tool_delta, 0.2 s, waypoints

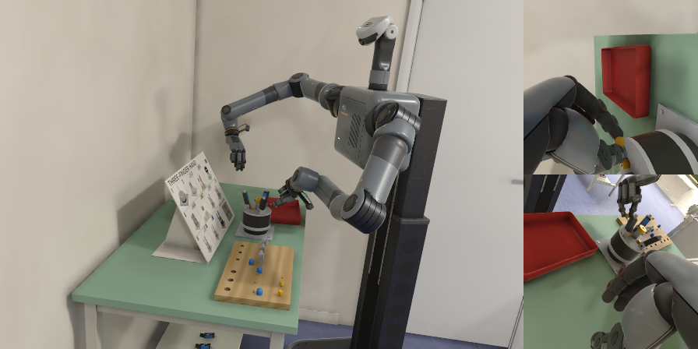R -66 508 1810, 1 100 0, 36 0 -93, 36, tips 17 20 123, 26 73 125, 6 73 124, -13 40 66. L 102 551 1483, -67 68 29, -43 -4 -90, 0, tips 16 -35 123, 24 -56 125, 6 -45 64, -14 -43 57. Base. Camera 679, 2 29 96, 100 -8 0

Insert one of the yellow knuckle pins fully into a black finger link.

R500500500500500500499t500500500i500500500m500500500r500500500 L499490513505493503500t503490497i499511496m500500500r500500500 B500500500
